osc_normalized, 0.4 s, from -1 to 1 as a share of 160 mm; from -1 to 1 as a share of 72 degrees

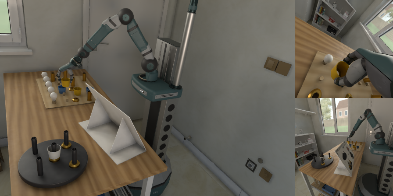R 563 -228 158, 0 0 -100, 90 -43 0, 47, tips 15 14 124, 22 76 126, 4 76 126. Base. Camera 869 1206 796, -51 -74 -44, -85 50 14

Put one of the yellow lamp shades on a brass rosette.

[0.103, 0.710, 0.070, 0.001, -0.001, 0.167, 0.33, 0.000, 0.000, 0.000, 0.000, 0.000, 0.000, 0.000, 0.000, 0.000, 0.000, 0.000, 0.000]
